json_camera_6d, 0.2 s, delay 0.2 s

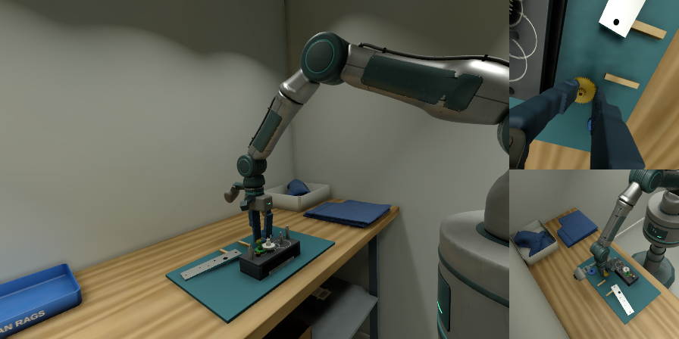R 13 230 833, 9 99 11, -71 -1 70, 26. Base. Camera 370, -8 -99 -13
{"arm": {"position": [0.013, 0.230, 0.833], "rotation": [-0.698, 0.141, -0.702, -0.711, -0.015, 0.703], "gripper": 0.026}, "base": [0.000, 0.000, 0.000]}

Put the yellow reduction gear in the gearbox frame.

{"arm": {"position": [0.018, 0.167, 0.784], "rotation": [-0.704, 0.140, -0.696, -0.705, -0.016, 0.709], "gripper": 0.000}, "base": [0.000, 0.000, 0.000]}
